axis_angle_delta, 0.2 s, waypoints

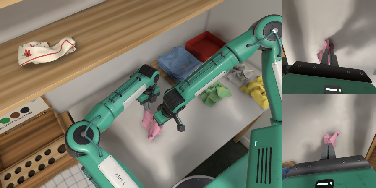R 462 26 119, 16 17 -97, -8 98 16, 2. L 570 33 119, -10 15 -98, 8 -98 -16, 8. Base. Camera 134 279 938, 52 -26 -81, -53 -84 -7

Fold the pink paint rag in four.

right position: 0.1 -2.8 -0.6; rotation: 0.99 0.12 0.00 1.6; gripper: 0.0
left position: 0.2 -2.8 -0.7; rotation: 0.99 0.11 0.00 1.6; gripper: 0.8
base: 0.0 0.0 0.0
